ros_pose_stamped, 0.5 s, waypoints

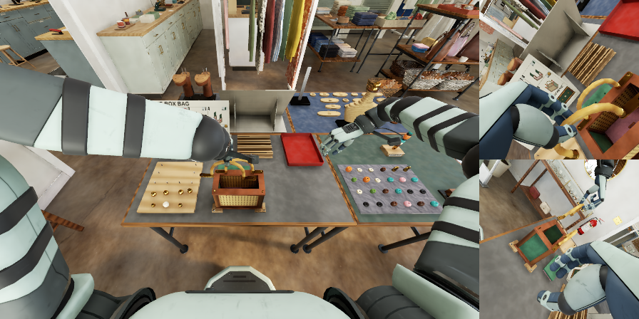R 518 -329 250, -3 17 -99, -13 98 17, 29, tips 13 18 104, 20 60 106, 5 60 105, -9 34 56. L 447 36 290, 0 0 -100, -100 2 0, 6, tips 12 -27 105, 20 -46 106, 5 -47 105, -8 -36 47. Base. Head 0 50. Camera 130 -2 680, 64 0 -77, 0 -100 0
right_pose: {position: {x: 0.5177, y: -0.3287, z: 0.2499}, orientation: {x: 0.065, y: -0.994, z: -0.086, w: 0.008}}
right_gripper: {position: 0.0294}
right_thumb: {thumb_x: 0.0127, thumb_y: 0.0183, thumb_z: 0.1044}
right_index: {index_x: 0.0198, index_y: 0.0602, index_z: 0.1057}
right_middle: {middle_x: 0.0051, middle_y: 0.0604, middle_z: 0.1055}
right_ring: {ring_x: -0.0088, ring_y: 0.0339, ring_z: 0.0558}
left_pose: {position: {x: 0.4469, y: 0.0359, z: 0.2904}, orientation: {x: -0.699, y: 0.715, z: 0.001, w: 0.001}}
left_gripper: {position: 0.0061}
left_thumb: {thumb_x: 0.0122, thumb_y: -0.0273, thumb_z: 0.1047}
left_index: {index_x: 0.0201, index_y: -0.0455, index_z: 0.1056}
left_middle: {middle_x: 0.0049, middle_y: -0.0466, middle_z: 0.1054}
left_ring: {ring_x: -0.0081, ring_y: -0.0360, ring_z: 0.0471}
base: {forward: 0.0000, left: 0.0000, turn_left: 0.000}
head: {pan: -0.001, tilt: 0.879}

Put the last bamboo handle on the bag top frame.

right_pose: {position: {x: 0.5185, y: -0.3286, z: 0.2496}, orientation: {x: 0.065, y: -0.994, z: -0.085, w: 0.008}}
right_gripper: {position: 0.0296}
right_thumb: {thumb_x: 0.0121, thumb_y: 0.0176, thumb_z: 0.1048}
right_index: {index_x: 0.0197, index_y: 0.0596, index_z: 0.1051}
right_middle: {middle_x: 0.0051, middle_y: 0.0597, middle_z: 0.1049}
right_ring: {ring_x: -0.0088, ring_y: 0.0339, ring_z: 0.0559}
left_pose: {position: {x: 0.4226, y: 0.0007, z: 0.2403}, orientation: {x: -0.695, y: 0.719, z: 0.002, w: -0.001}}
left_gripper: {position: 0.0000}
left_thumb: {thumb_x: 0.0137, thumb_y: -0.0393, thumb_z: 0.1004}
left_index: {index_x: 0.0183, index_y: -0.0379, index_z: 0.1027}
left_middle: {middle_x: 0.0049, middle_y: -0.0416, middle_z: 0.1026}
left_ring: {ring_x: -0.0081, ring_y: -0.0360, ring_z: 0.0470}
base: {forward: 0.0002, left: 0.0000, turn_left: 0.000}
head: {pan: 0.001, tilt: 0.879}
